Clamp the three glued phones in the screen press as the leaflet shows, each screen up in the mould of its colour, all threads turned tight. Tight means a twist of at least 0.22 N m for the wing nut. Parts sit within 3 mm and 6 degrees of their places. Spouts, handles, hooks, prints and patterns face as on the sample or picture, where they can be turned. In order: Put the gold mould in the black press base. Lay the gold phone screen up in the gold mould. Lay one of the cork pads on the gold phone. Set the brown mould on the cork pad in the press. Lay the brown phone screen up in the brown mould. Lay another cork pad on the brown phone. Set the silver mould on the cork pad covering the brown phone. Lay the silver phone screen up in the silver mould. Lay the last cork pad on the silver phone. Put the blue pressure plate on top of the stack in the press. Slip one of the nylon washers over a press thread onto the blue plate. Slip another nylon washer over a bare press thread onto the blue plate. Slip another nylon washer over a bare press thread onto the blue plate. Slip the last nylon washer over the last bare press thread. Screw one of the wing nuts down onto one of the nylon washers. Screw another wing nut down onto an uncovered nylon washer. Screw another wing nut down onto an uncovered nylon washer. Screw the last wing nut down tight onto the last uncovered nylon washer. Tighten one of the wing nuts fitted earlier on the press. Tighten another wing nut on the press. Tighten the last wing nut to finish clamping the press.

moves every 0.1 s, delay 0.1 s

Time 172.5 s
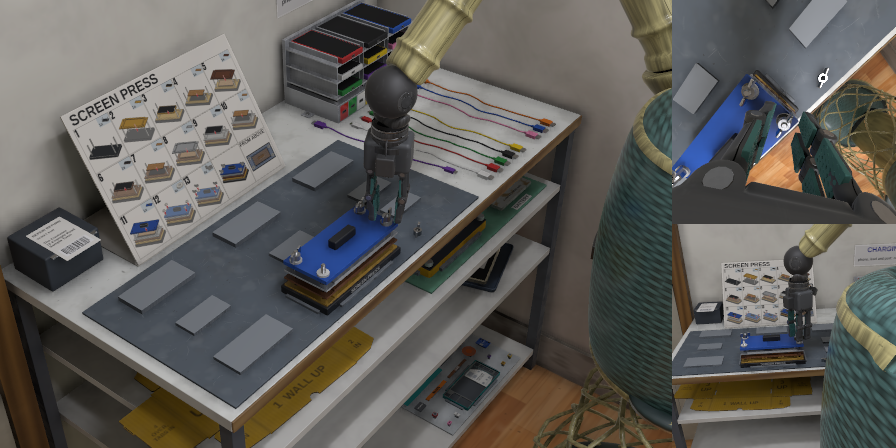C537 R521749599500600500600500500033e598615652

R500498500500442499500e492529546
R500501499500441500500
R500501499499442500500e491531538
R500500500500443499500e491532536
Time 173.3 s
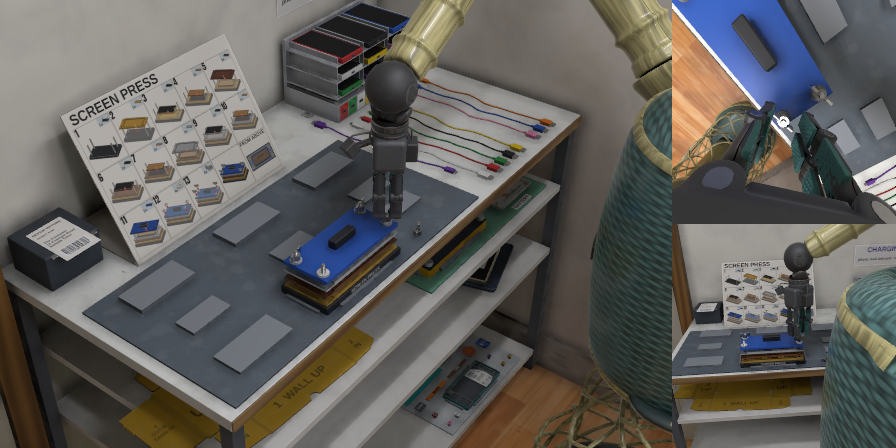C537 R521748599500600500482500598033e591641683

R500500500500447500500
R500500499500447500500e494526518
R500500499500446500500
R500501500500447499500e494524515
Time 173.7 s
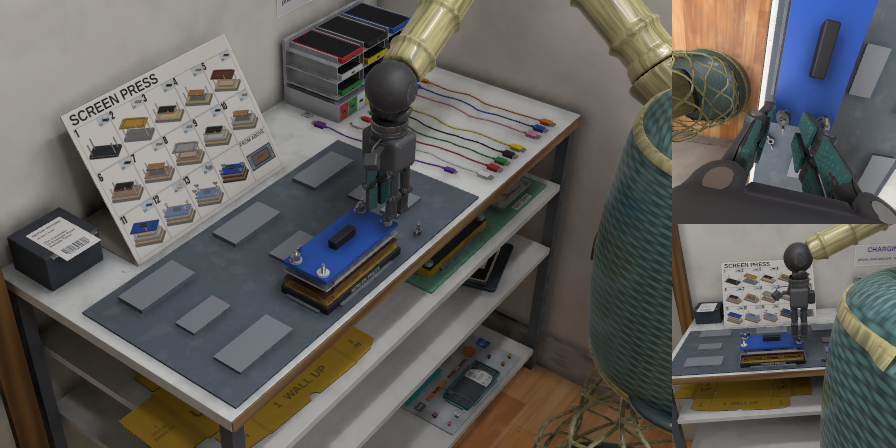C537 R521748599500600500415500553033e589652690

R500500500500447500500
R500500500500447500500e495522512
R501500500500448500500
R500501500500449500500e496520509
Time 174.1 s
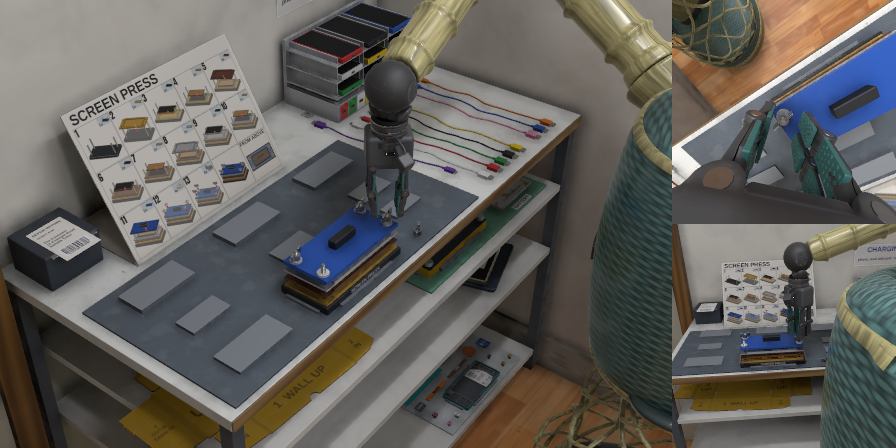C537 R521748600500600500403500476033e587662695

R500500499500449500500
R500500500500449500500e495520507
R500500500500449500500
R500501500500449500500e496518506
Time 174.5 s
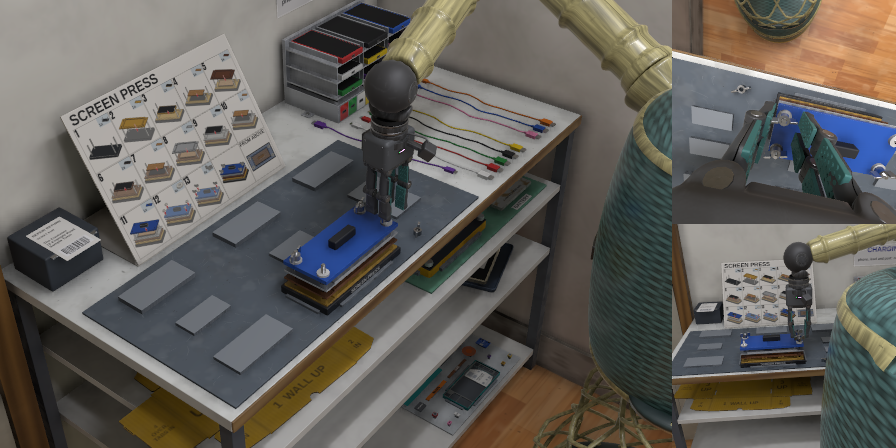C537 R520748600500600500457500410033e585670699

R500500500500449500500
R499500500500449500500e496518505
R499499500500450500500
R500501500500449499500e496517505
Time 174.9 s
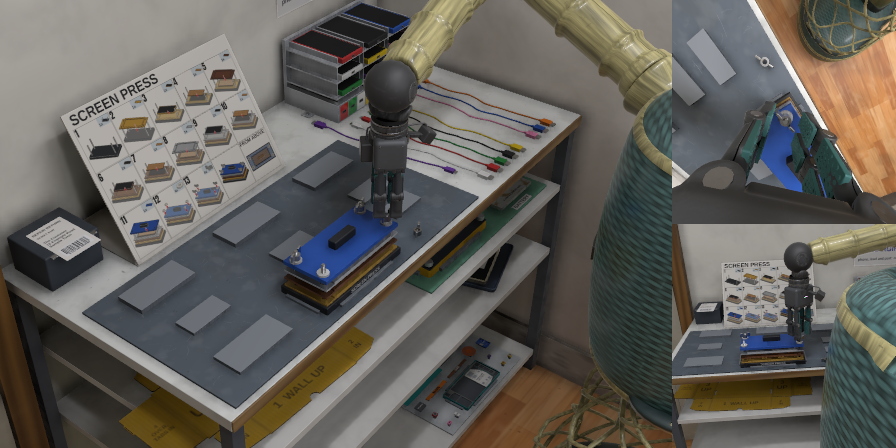C537 R520748600500600500533500405033e583677701

R500501500500451500500
R500506499500467500500e497513503
R501509499500488500484e497511502
R500508499500515500500e499501500
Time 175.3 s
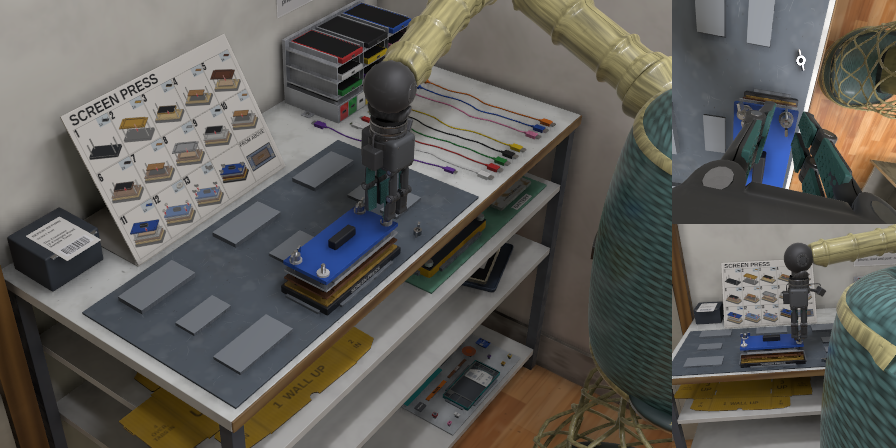C537 R520750600500600500573500432033e582683702

R500503500500538500500e502490498
R500501500500549500500
R500500500500551500500e503485496
R500500500500551500500e502487495
